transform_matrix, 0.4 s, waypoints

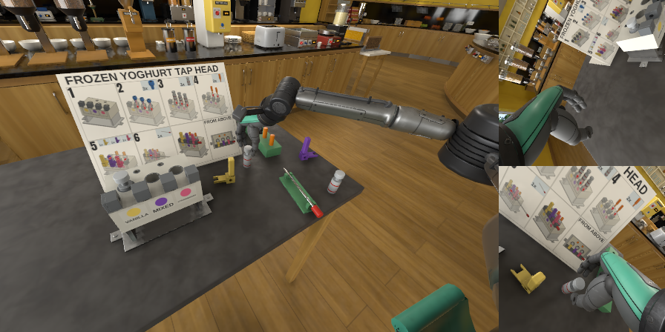R 592 -223 78, 0 0 -100, 98 19 0, 41, tips 15 19 125, 24 75 125, 6 75 125, -10 40 66, -22 39 60. L 395 366 217, 10 24 -96, -95 32 -2, 38, tips 15 -20 124, 24 -73 125, 6 -73 126, -10 -40 66, -21 -39 59. Base. Head -22 33. Camera 150 -33 426, 68 -31 -66, -36 -93 6
right matrix: -0.191 0.982 0.002 0.592 0.982 0.191 0.002 -0.223 0.001 0.002 -1.000 0.078; gripper: 0.041; thumb: 0.015 0.019 0.125; index: 0.024 0.075 0.125; middle: 0.006 0.075 0.125; ring: -0.010 0.040 0.066; little: -0.022 0.039 0.060
left matrix: -0.305 -0.947 0.102 0.395 -0.916 0.321 0.242 0.366 -0.262 -0.020 -0.965 0.217; gripper: 0.038; thumb: 0.015 -0.020 0.124; index: 0.024 -0.073 0.125; middle: 0.006 -0.073 0.126; ring: -0.010 -0.040 0.066; little: -0.021 -0.039 0.059
base: 0.000 0.000 0.000
head: -0.377 0.581

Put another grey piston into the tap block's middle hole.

right matrix: -0.191 0.982 0.004 0.592 0.982 0.191 0.001 -0.222 0.001 0.004 -1.000 0.074; gripper: 0.028; thumb: 0.015 0.026 0.125; index: 0.024 0.067 0.125; middle: 0.006 0.067 0.125; little: -0.021 0.039 0.060
left matrix: -0.305 -0.947 0.102 0.394 -0.916 0.321 0.242 0.367 -0.261 -0.020 -0.965 0.216; thumb: 0.015 -0.019 0.124; middle: 0.007 -0.073 0.126; ring: -0.010 -0.041 0.065
